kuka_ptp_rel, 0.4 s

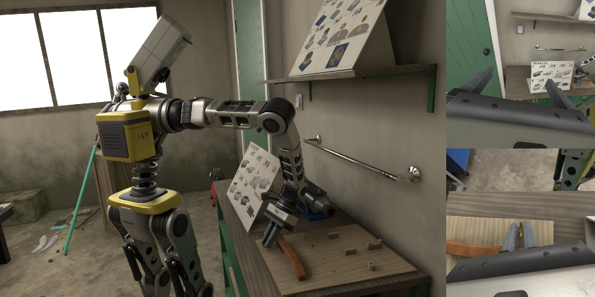R joints 72 95 -134 97 -73 60 -159, 65 -452 33, -49 34 -80, 57 82 0, 13. L joints 34 51 19 117 -73 85 -23, 403 256 519, 51 -80 -30, -86 -49 -14, 110. Torso joints 472. Base. Camera -710 -820 552, 82 53 -21, 53 -84 -9

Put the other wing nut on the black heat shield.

R: PTP_REL {A1 2.63, A2 9.68, A3 12.10, A4 0.34, A5 3.21, A6 14.78, A7 5.18}
R: GRIP(0.0)
L: PTP_REL {A1 0.13, A2 0.00, A3 -0.22, A4 -0.07, A5 -0.08, A6 -0.06, A7 0.00}
